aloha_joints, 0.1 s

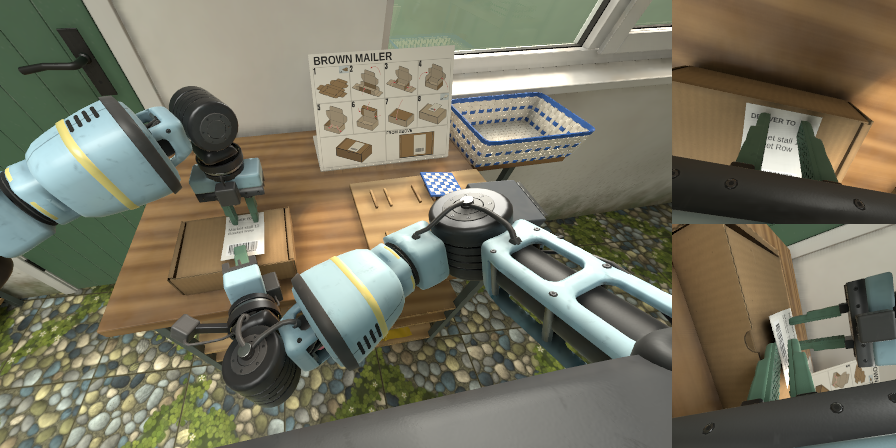R joints 102 1 -107 110 -8 -98 15, 481 105 83, 94 23 -25, 26 0 97, 10. L joints 111 22 -81 80 81 -94 58, 580 106 78, 0 0 -100, 1 -100 0, 30. Torso joints 360. Base. Head -10 50. Camera 205 -14 476, 63 -11 -77, -18 -98 0
[1.946, 0.380, -1.407, 1.396, 1.410, -1.646, 1.004, 0.27, 1.772, 0.018, -1.872, 1.927, -0.134, -1.704, 0.260, 0.09, 0.360, 0.000, 0.000, 0.000, -0.178, 0.881]

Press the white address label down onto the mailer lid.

[1.941, 0.380, -1.408, 1.388, 1.412, -1.643, 0.996, 0.27, 1.768, -0.004, -1.887, 1.960, -0.136, -1.760, 0.269, 0.09, 0.360, 0.000, 0.000, 0.000, -0.177, 0.878]
